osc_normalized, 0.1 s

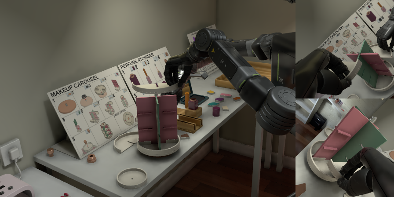R 483 -215 906, 22 18 -96, 67 69 28, 0, tips 16 37 124, 21 53 126, 5 52 124, -13 50 122, -27 49 109. L 495 27 1117, 13 -16 -98, -61 76 -21, 0, tips 15 -40 124, 21 -57 125, 4 -55 125, -13 -55 122, -28 -54 110. Base. Camera 708 1151 1524, -8 -92 -37, -99 11 -6

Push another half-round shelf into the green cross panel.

[0.003, 0.033, 0.001, 0.000, 0.000, 0.000, 1.00, -0.006, -0.002, 0.001, 0.000, 0.000, 0.000, 0.000, 0.000, 0.000, 0.000, 0.000, 0.000, 0.000, 0.000, 0.000, 0.000, 0.000, 0.000, 0.000, 0.000, 0.000, 1.00, 0.000, 0.000, 0.000, 0.000, 0.000, 0.000, 0.000, 0.000, 0.000, 0.000, 0.000, 0.000, 0.000, 0.000, 0.000, 0.000, 0.000, 0.000]
